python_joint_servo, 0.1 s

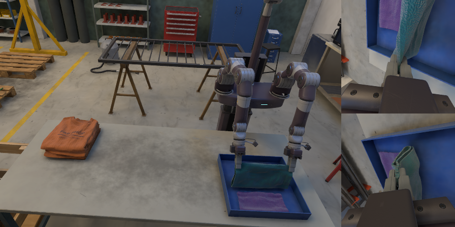R joints -6 42 32 91 0 -15 96, 543 -140 982, 50 5 -86, -87 1 -50, 9. L joints -4 43 30 94 0 -17 -87, 541 158 980, 50 -3 -87, -87 0 -50, 8. Torso joints 876. Base. Camera 1428 -529 1952, -81 -1 -58, -4 100 5
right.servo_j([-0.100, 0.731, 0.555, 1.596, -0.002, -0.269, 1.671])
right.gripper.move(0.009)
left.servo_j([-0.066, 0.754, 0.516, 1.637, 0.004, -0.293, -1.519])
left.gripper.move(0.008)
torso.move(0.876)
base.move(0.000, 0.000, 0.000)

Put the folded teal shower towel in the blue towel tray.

right.servo_j([-0.100, 0.737, 0.577, 1.610, -0.013, -0.304, 1.684])
right.gripper.move(0.006)
left.servo_j([-0.068, 0.759, 0.541, 1.654, 0.007, -0.334, -1.520])
left.gripper.move(0.004)
